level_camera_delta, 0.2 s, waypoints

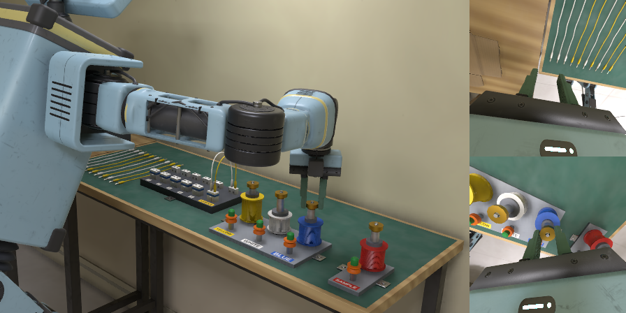R 191 494 1233, 1 100 1, 100 -1 -9, 27. L -491 444 1770, -1 100 0, 73 0 -69, 39. Base. Camera 605, 1 30 95, 100 -3 0

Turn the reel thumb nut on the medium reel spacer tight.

R499499501500499500509 L500500500500500499500 B500501500
